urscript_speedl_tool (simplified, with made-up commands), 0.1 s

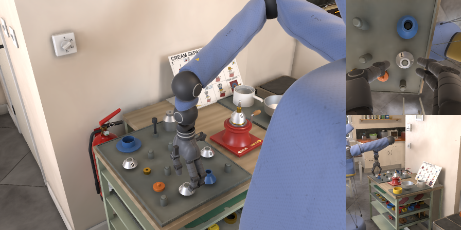R 27 773 877, 0 100 0, 56 0 -83, 67, tips 0 -45 176, 15 44 178, -15 44 178. Base. Camera 849, -1 51 86, 100 3 0

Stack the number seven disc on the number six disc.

speedl(in_tool([-0.005, 0.004, 0.004, 0.00, 0.00, 0.00]), a=5)
rq_move(143)
set_thumb([0.000, 0.000, 0.000])
set_index([0.000, 0.000, 0.000])
set_middle([0.000, 0.000, 0.000])
set_base([0.000, 0.000, 0.00])
